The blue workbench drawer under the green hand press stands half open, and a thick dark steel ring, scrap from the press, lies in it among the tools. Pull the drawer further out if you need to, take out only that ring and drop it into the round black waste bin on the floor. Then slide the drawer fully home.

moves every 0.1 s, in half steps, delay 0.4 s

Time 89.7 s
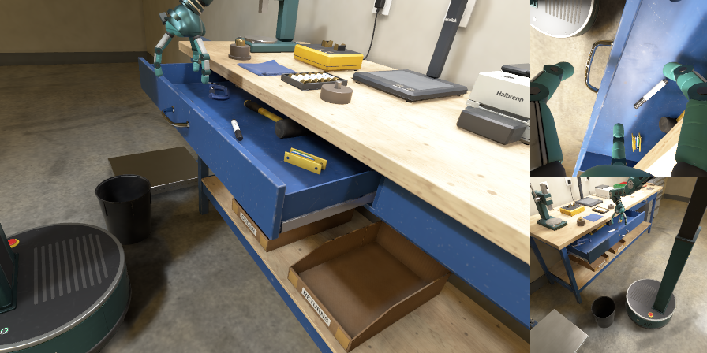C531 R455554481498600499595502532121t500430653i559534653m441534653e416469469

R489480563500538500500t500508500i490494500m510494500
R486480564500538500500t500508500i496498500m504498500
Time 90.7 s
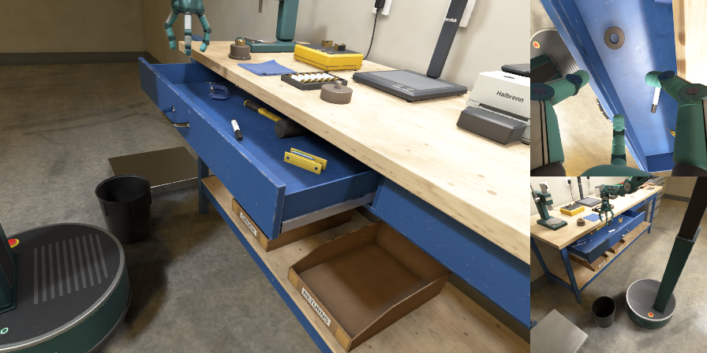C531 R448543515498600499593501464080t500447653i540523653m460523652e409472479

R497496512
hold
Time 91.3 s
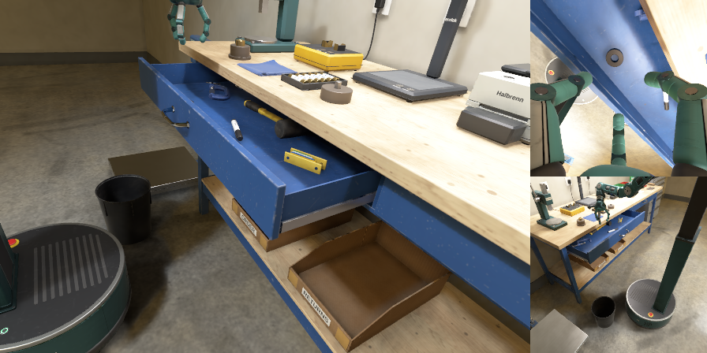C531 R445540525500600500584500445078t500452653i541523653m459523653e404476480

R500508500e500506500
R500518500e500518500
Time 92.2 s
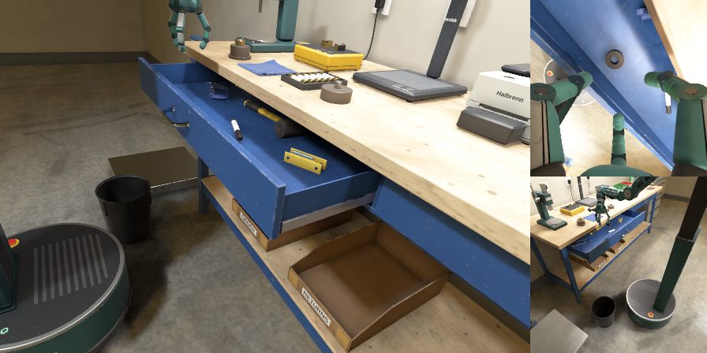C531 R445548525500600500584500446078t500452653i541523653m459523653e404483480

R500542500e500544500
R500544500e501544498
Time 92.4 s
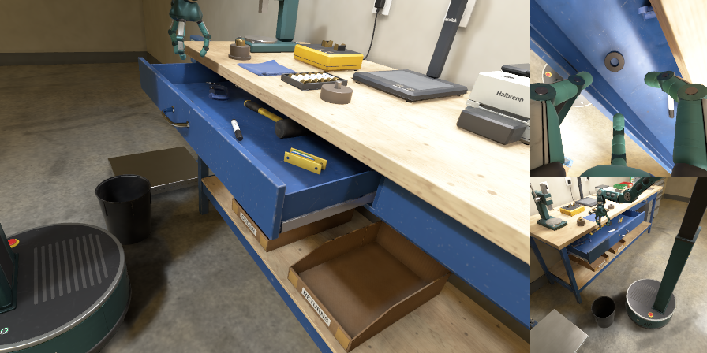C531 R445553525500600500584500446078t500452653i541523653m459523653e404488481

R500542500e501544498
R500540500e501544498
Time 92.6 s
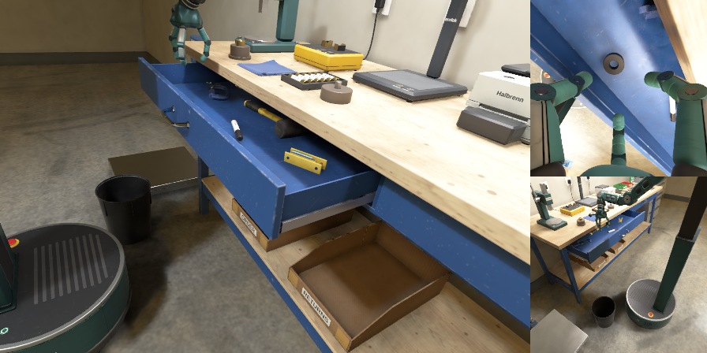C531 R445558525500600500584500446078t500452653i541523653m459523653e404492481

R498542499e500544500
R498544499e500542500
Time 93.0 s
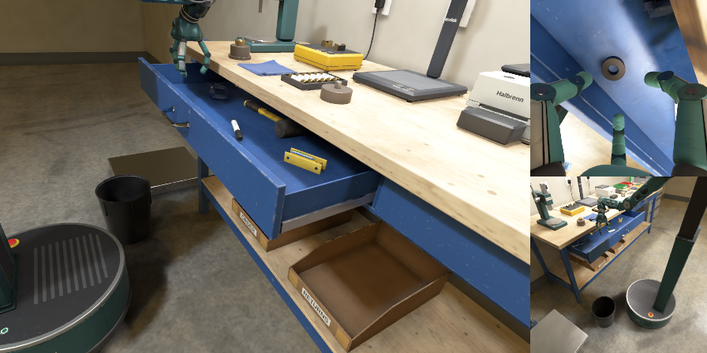C531 R445566525500600500584500446078t500452653i541523653m459523653e404499481

R500538500e500540500
R500534500e501540498
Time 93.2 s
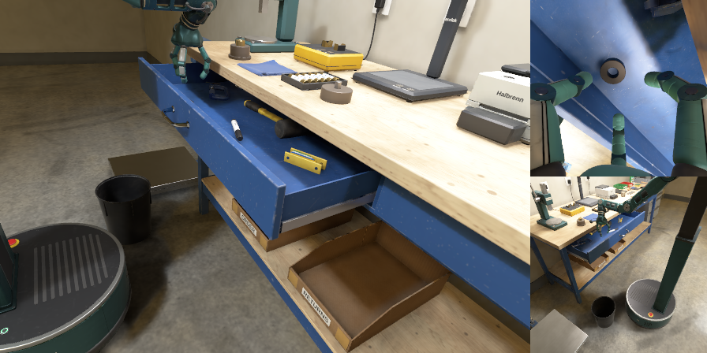C531 R445570525500600500584500446078t500452653i541523653m459523653e404504481

R500522500e501538498
hold
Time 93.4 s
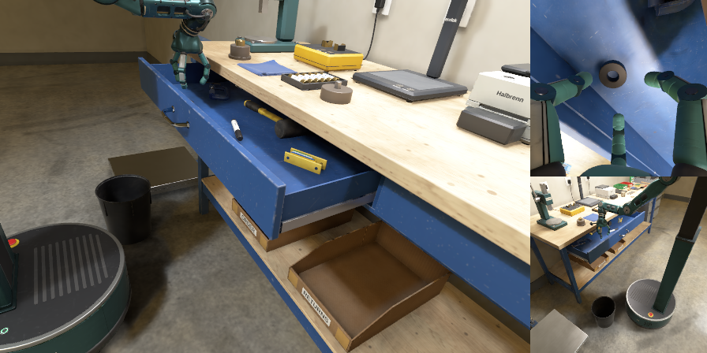C531 R445576525500600500584500446078t500452653i541523653m459523653e404510481

R500502500
hold
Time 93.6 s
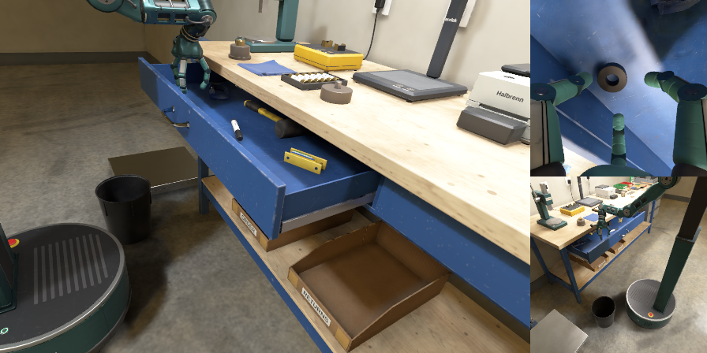C531 R445580525500600500584500446078t500452653i541523653m459523653e404515480

hold
hold
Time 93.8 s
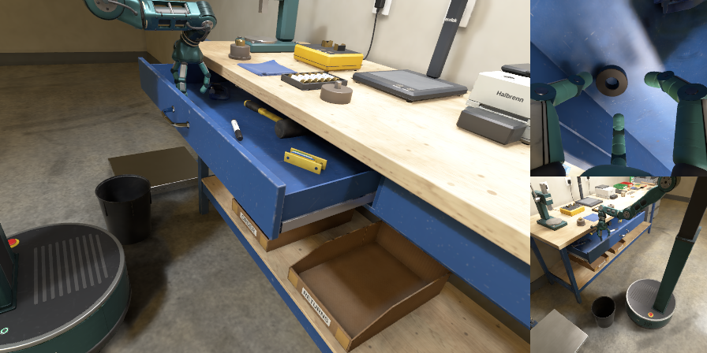C531 R445582525500600500584500446078t500452653i541523653m459523653e404518480

R493514497500494500500t500503500i497498500m503498500
R485528495500486500500t500504500i495497499m505497499
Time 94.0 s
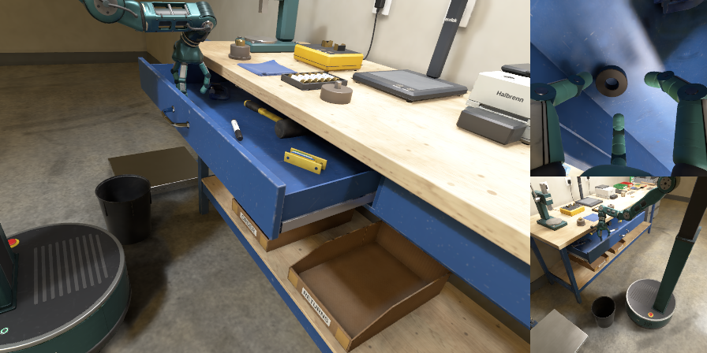C531 R445582525500600500584500446078t500452653i541523653m459523653e404517480

R484540497499484502500t500514498i483490496m517490496
R487544499500488500500t500504500i497498500m503498500
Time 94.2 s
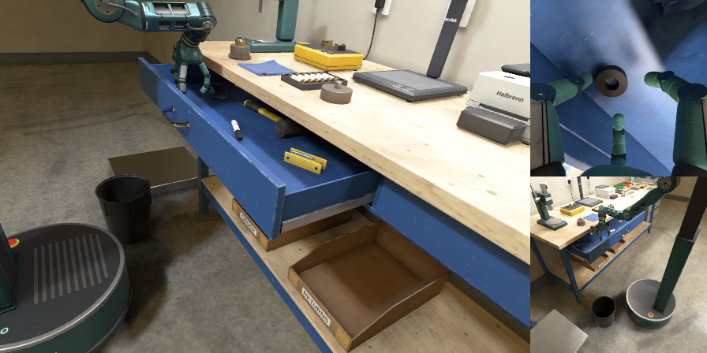C531 R445582525500600500584500446078t500452653i541523653m459523653e404517480

R494540499t500505500i497498500m503498500
R496534498500498500500t500503501i498499502m502499502
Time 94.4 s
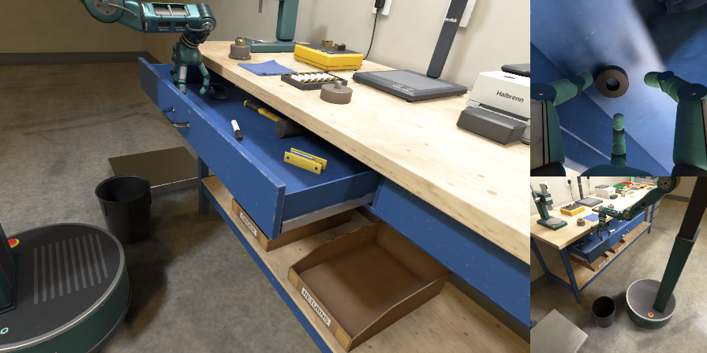C531 R444583524500600500585500448075t500454653i540523653m460523653e404517480

R500518500i497498501m503498501
Rt500505500i496498500m504498500
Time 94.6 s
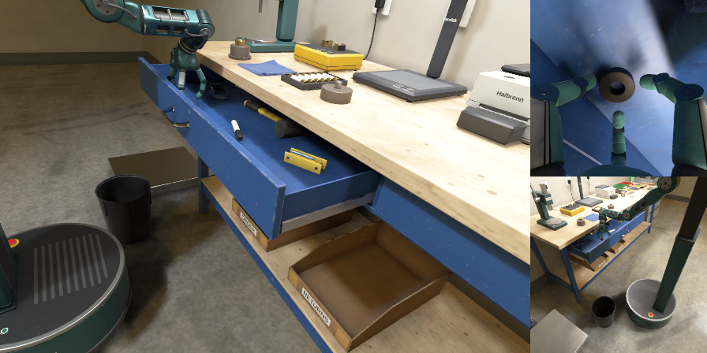C531 R442588524500600500588500453058t500461652i531518651m469518651e404517481

Rt500505500i501501500m500500499
Rt500502499i497498499m503498499
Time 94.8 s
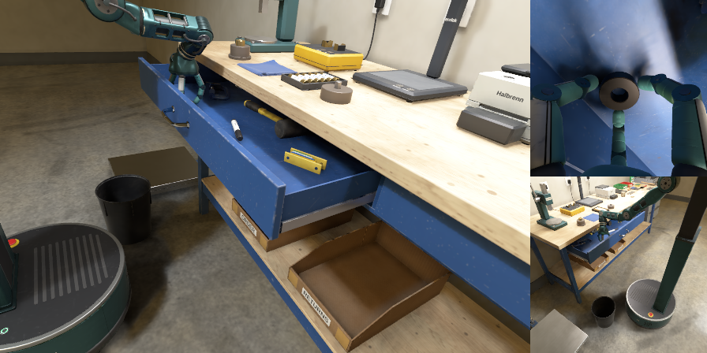C531 R442592524500600500589500454059t500461652i532519652m468519652e404517481

R500502500t500513495i482489493m518490493
Rt500524490i468482484m532482484
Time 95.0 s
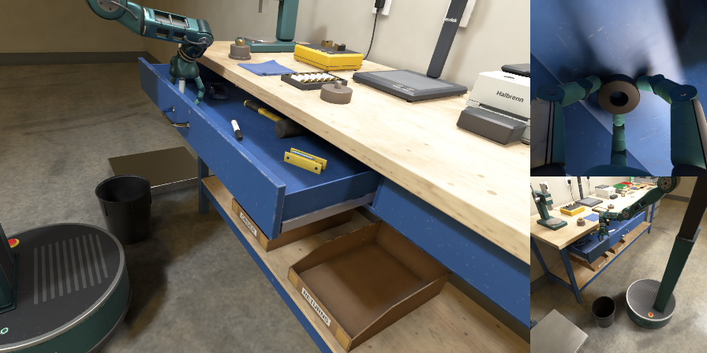C531 R442593524500600500589500455054t500465653i531518653m470517653e405516482

R500496500t500529487i462478478m537479478
R500470500i463479478
R501440503502502501500
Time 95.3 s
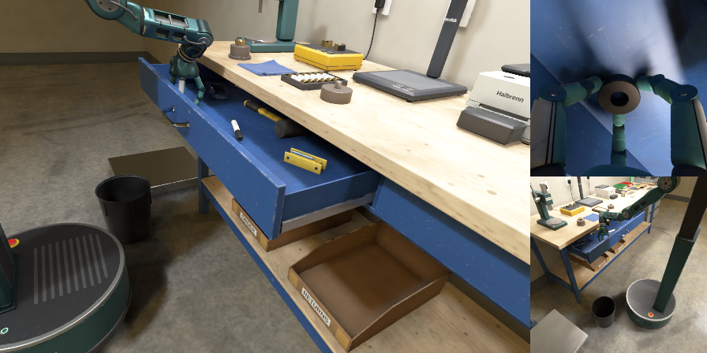C531 R442593524500600500589500454050t500467652i529517652m471517652e405516482

R501416507505512498500
R497404512507522494500
R487404518510530492500
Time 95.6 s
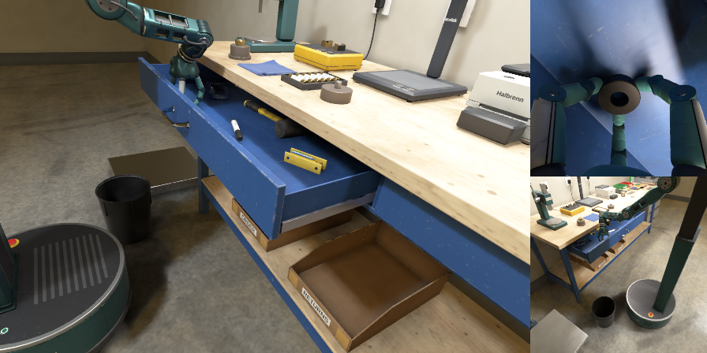C531 R442593524500600500589500455049t500468652i529517652m472516652e404517481

R476410524512532492500
R454416529511530494500
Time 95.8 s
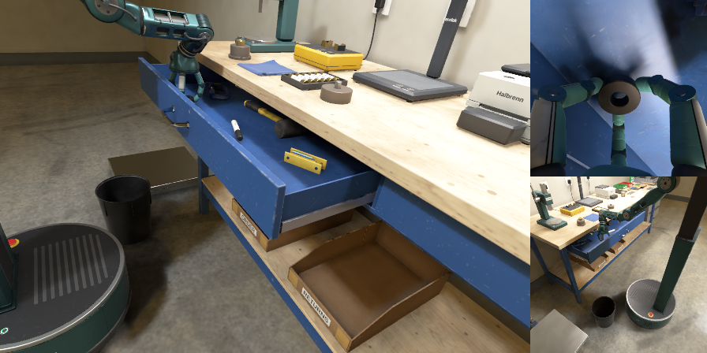C531 R442588524500600500589500454049t500468651i529517652m472516652e403518481

R434420534511526494500
R416438534508518497500
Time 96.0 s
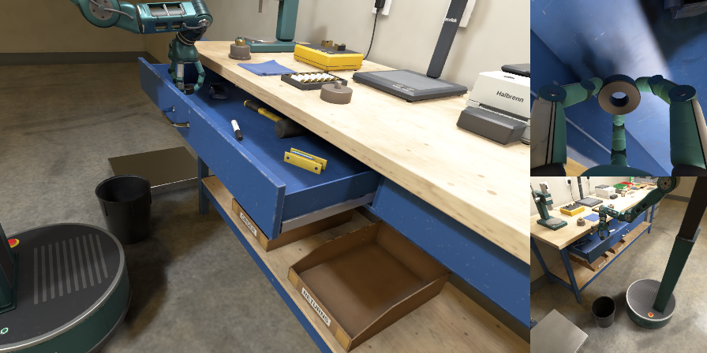C531 R442575526503600504584500445049t500468651i529517652m472516652e398523478

R405454536503510499500
R397474534499504502500
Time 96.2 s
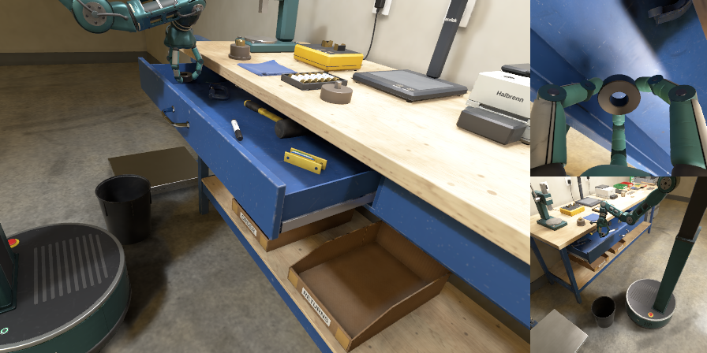C531 R440568528505600507578500438049t500468651i529517652m472516652e396524477

R393488533498500504500
R391502532496496505500
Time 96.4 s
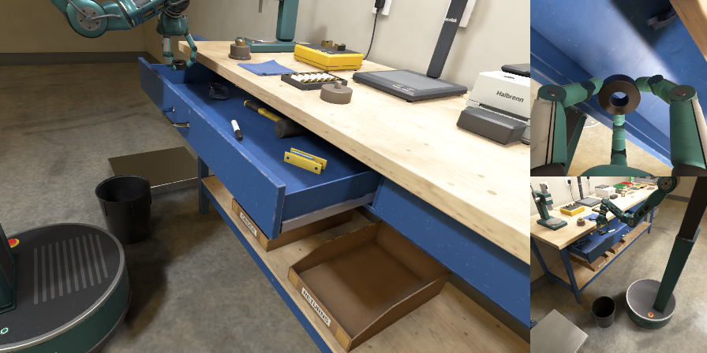C531 R433560532508599510572501430049t500468651i529517652m472516652e391527477

R394512531495494506500
R395524529495492506500
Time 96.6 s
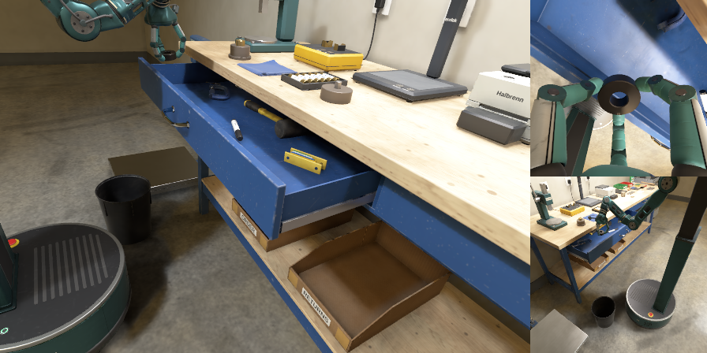C531 R420554536509599511569501427049t500468651i529517652m472516652e383531478

R397536528493492506500
R403546529494492504500i463480478m537480478
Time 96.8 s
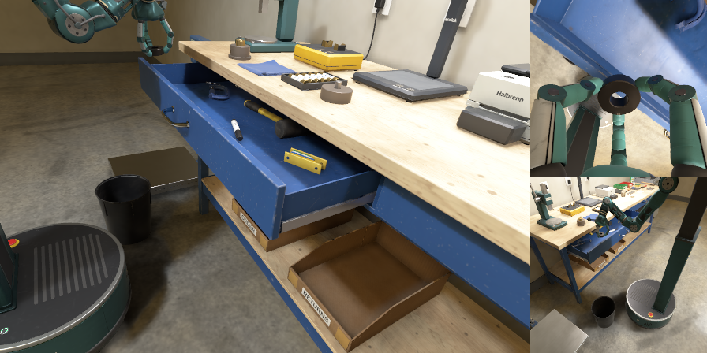C531 R408554540508599510569502427049t500468651i529517652m472516652e378533479

R408556528496492505500i463480478m537480478
R414564529496492505500i463480478m537480478
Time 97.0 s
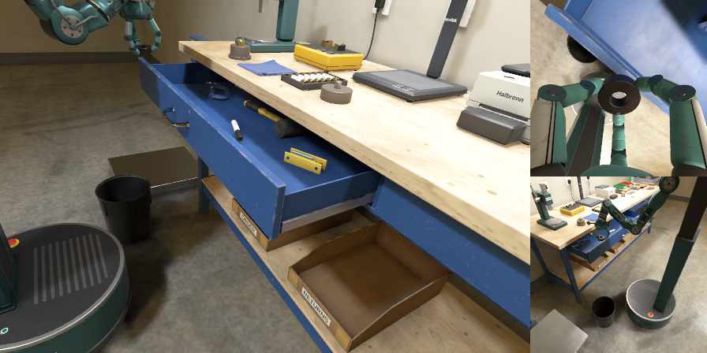C531 R400555542506599508570501429049t500468651i529517652m472516652e375533480

R420570527496494505500i463480478m537480478
R432564524496494505500i463480478m537481478
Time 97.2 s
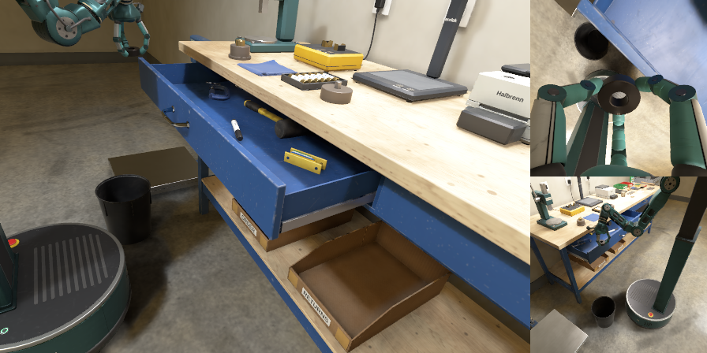C531 R389559545504600506572501431049t500468651i529517652m472516652e370534480

R445554519i463480478m537481478
R470530513499498502500i463480478m537481478
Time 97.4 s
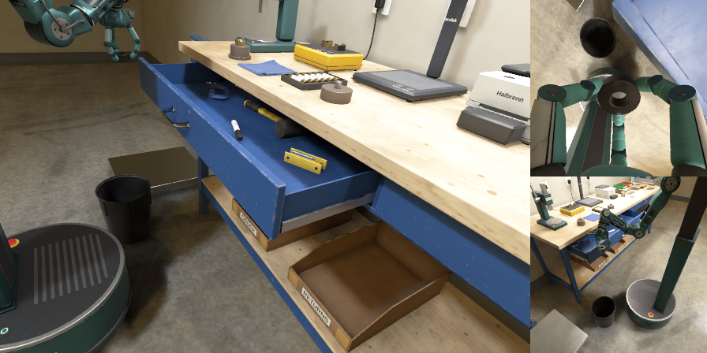C531 R376567549502600503574500433049t500468651i529517652m472516652e364536479

R489508504i463480478m537481478
Ri463480478m537481478
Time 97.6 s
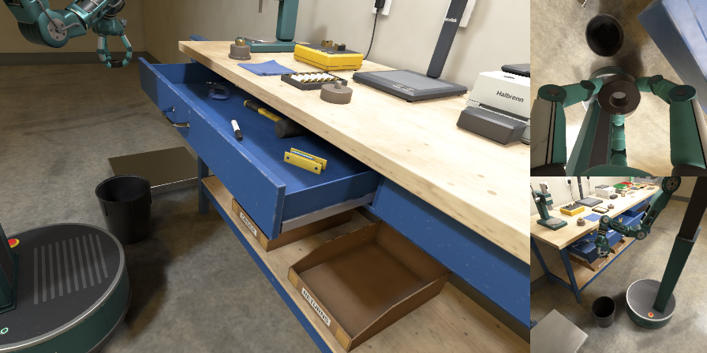C531 R368575552501600501576500435049t500468651i529517652m472516652e361536479

Ri463480478m537481478
Ri463480478m537481478
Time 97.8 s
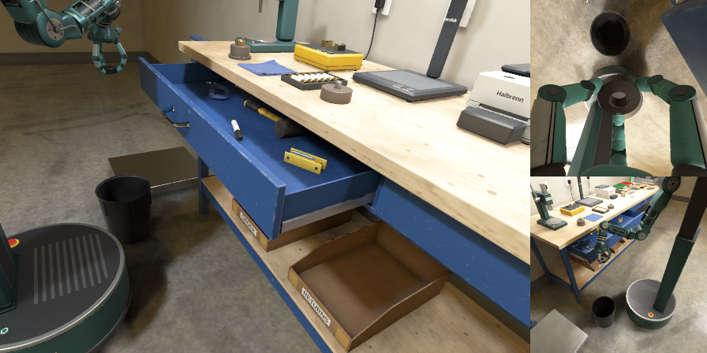C531 R364579553500600500577500436049t500468651i529517652m472516652e361536480

Ri463481478m537481478
R500500500i463481478m537481478
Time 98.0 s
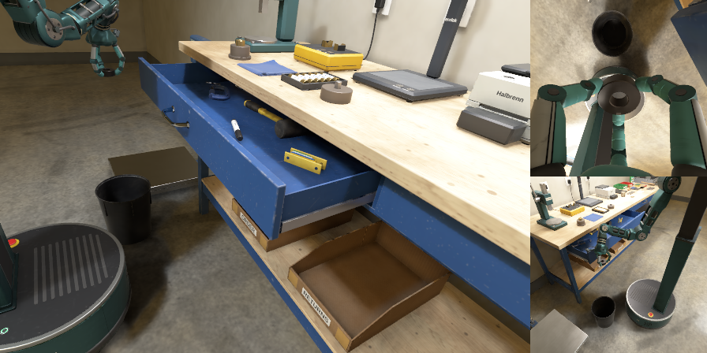C531 R362580554500600500577500436049t500468651i529517652m472516652e360536480

R501508498i463481478m537481478e500510500
R501518498i463481478m537481478e500520500
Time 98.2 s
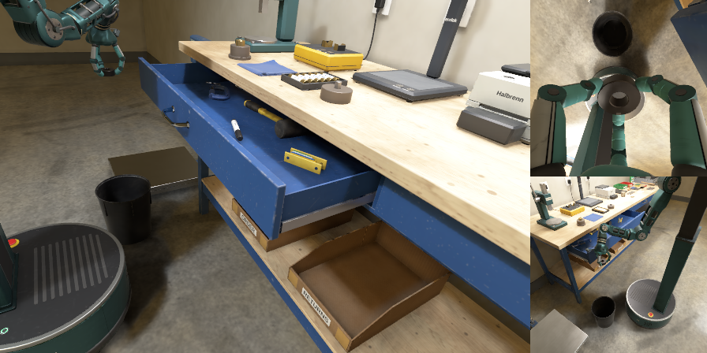C531 R362580554500600500577500436049t500468651i529517652m472516652e360536480

R501526498i463481478m537481478e500532500
R500534500i463481478m537481478e501538503
R500544500i463481478m537481478e500542500
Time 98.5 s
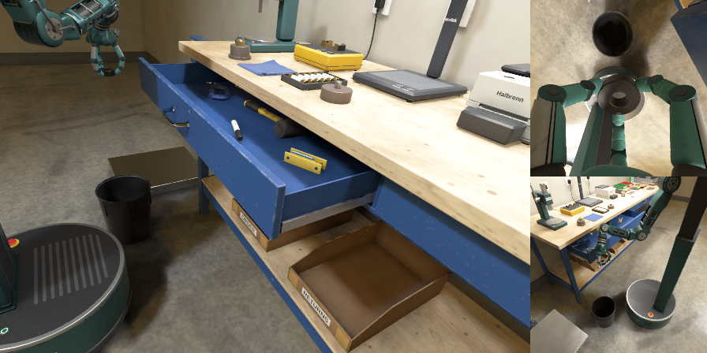C531 R362580554500600500577500436049t500468651i529517652m472516652e360537480

R500552500i463481478m537481478e500542500
R500546500i463481478m537481478e500542500
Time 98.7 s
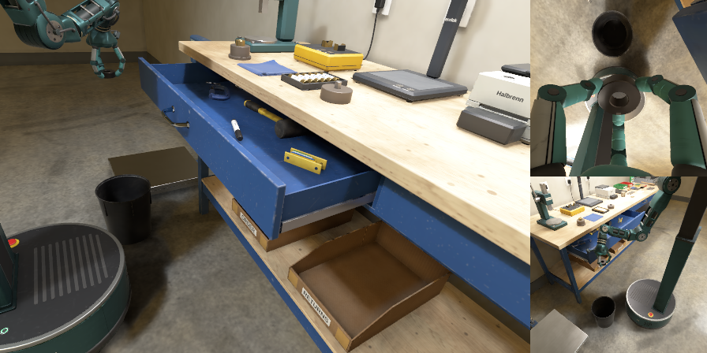C531 R362583554500600500577500436049t500468651i529517652m472516652e360540480

R500542500i463481478m537481478e500542500
R500538500i463481478m537482478e500542500
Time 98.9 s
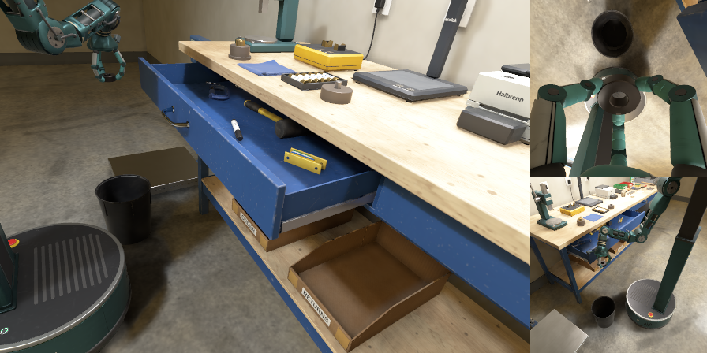C531 R362588554500600500577500436049t500468651i529517652m472516652e360544480

R498538499i462481478m537482478e500542500
R500538500i462481478m537482478e500542500
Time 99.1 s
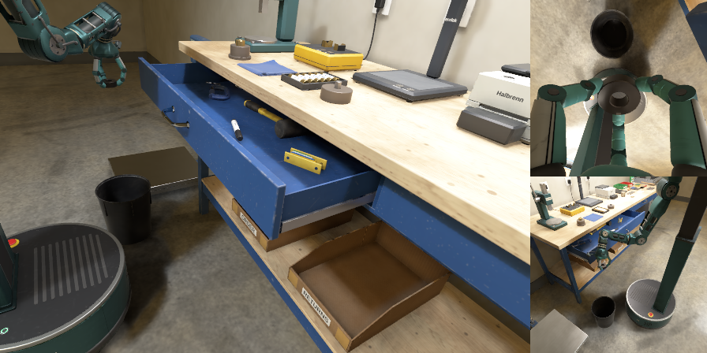C531 R362592554500600500577500436049t500468651i529517652m472516652e360547480

R500540500i462481478m537482478e500542500
R500540500i462481478m537482478e500542500
